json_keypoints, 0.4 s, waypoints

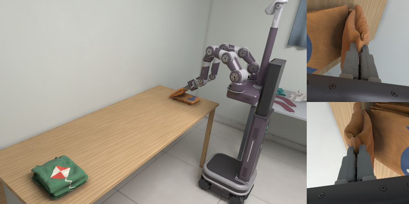R 550 -48 148, 79 23 -57, -59 0 -81, 7. L 551 72 147, 79 -18 -58, 59 0 81, 8. Base. Camera -425 1963 920, 53 -75 -41, -80 -60 7
{"right": {"points": [455.5, -75.0, 216.6, 558.1, -47.7, 159.1, 542.2, -47.7, 137.1]}, "left": {"points": [456.1, 92.9, 216.7, 559.5, 71.8, 158.0, 543.2, 71.7, 135.8]}, "base": [0.0, 0.0, 0.000]}

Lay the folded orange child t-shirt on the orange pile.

{"right": {"points": [401.7, -78.0, 157.9, 505.6, -47.8, 104.4, 490.8, -47.8, 82.3]}, "left": {"points": [402.2, 96.0, 158.2, 507.0, 71.8, 103.3, 491.8, 71.7, 81.0]}}
